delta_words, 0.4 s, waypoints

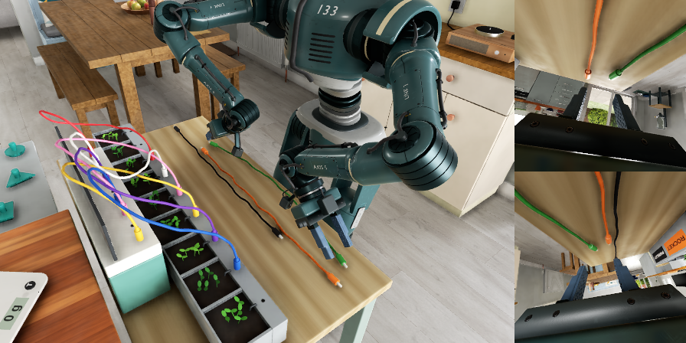R -121 590 957, -43 67 61, -84 -4 -54, 48. L 177 613 527, 43 68 -60, 80 3 60, 48. Base. Camera 673, 0 61 79, 100 0 0

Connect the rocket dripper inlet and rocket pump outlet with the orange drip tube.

R left 32 down 28 near 5 tipaway 3 ccw 2 tipright 1 L left 26 down 3 near 20 tipnear 1 cw 2 tipright 3 B500500500
